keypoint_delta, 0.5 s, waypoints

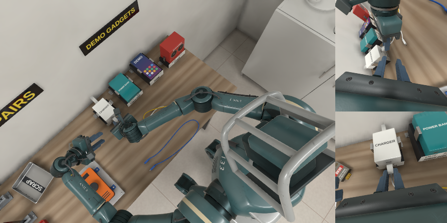R -262 1001 314, -50 74 46, 67 0 74, 15. L -319 953 225, 44 61 66, 9 70 -71, 27. Base. Camera 1053, -3 94 34, 100 3 0

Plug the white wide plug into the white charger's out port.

R491500508509500511489500489 L500500500 B500500500
